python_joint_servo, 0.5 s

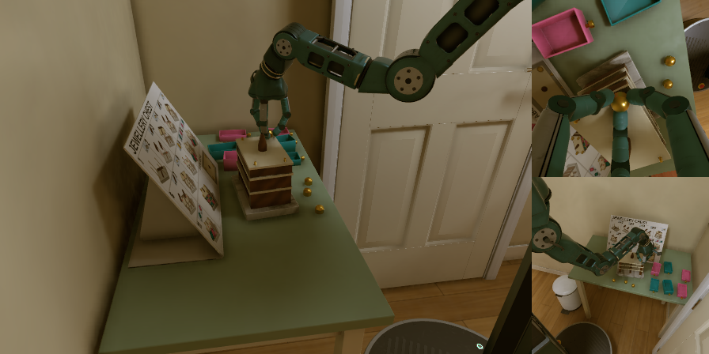R joints 3 28 80 -13 -70 -160, 593 -54 953, 0 0 -100, -92 39 0, 17, tips 0 -17 152, 15 9 153, -14 8 153. Torso joints 787. Base. Camera 254 797 1331, 33 -81 -49, -93 -37 -1
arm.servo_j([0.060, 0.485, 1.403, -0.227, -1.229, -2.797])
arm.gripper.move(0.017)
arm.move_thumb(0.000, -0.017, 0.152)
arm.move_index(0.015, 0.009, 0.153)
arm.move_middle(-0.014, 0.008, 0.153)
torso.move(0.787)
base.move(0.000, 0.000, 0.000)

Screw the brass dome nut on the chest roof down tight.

arm.servo_j([-0.021, 0.621, 1.166, -0.659, -1.549, -1.935])
arm.gripper.move(0.001)
arm.move_thumb(0.000, -0.007, 0.147)
arm.move_index(0.001, 0.001, 0.145)
arm.move_middle(0.000, 0.001, 0.144)
